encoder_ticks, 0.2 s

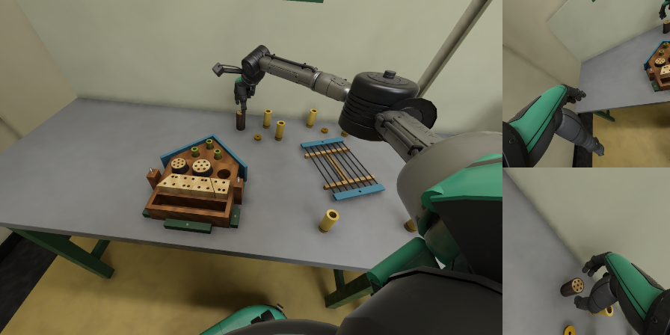R joints 85 37 -84 51 63 -53 36, 716 -334 104, 1 0 -100, 97 -24 1, 50, tips 15 15 125, 24 80 125, 6 79 125, -10 40 66, -22 39 60. L joints 108 85 -63 117 94 -91 24, 410 331 396, 0 0 -100, -99 16 0, 96, tips 15 12 123, 21 -106 124, 4 -106 125, -13 -107 122, -28 -104 102. Torso joints 272. Base. Head -28 43. Camera 114 -39 504, 58 -34 -74, -46 -88 4
3018,2471,1096,2632,2763,1448,2456,50,15,15,125,24,80,125,6,79,125,-10,40,66,-22,39,60,3279,3011,1337,3378,3123,1012,2326,96,15,12,123,21,-106,124,4,-106,125,-13,-107,122,-28,-104,102,272,0,0,2048,1731,2537

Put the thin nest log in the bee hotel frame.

3007,2455,1098,2606,2767,1458,2447,43,15,22,124,23,77,125,6,76,125,-10,40,65,-21,39,59,3279,3010,1336,3377,3122,1012,2326,96,15,12,123,21,-106,124,4,-106,125,-13,-107,122,-28,-104,102,272,0,0,2048,1732,2537
